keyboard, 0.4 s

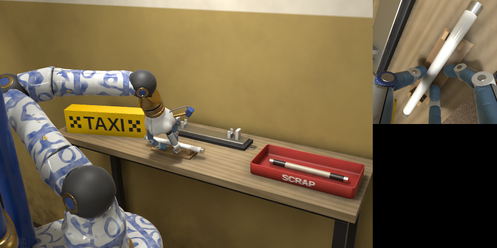R -68 551 1107, 23 90 38, -46 44 -77, 31, tips 0 -23 147, 21 12 147, -20 11 147. Base. Camera 581, -2 40 92, 100 4 0

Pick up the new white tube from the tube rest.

> x9 thumb 0 -2 0 index -5 -2 0 middle 6 -3 0
